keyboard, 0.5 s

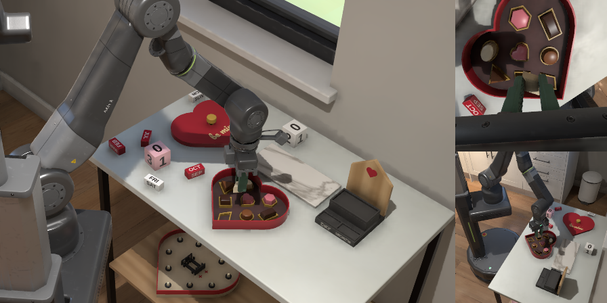R 104 1267 1348, 0 100 1, 17 0 -99, 20. Base. Camera 1360, 4 65 76, 100 -6 0

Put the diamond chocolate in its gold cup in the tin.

> a29 f23 s34 q4 x6
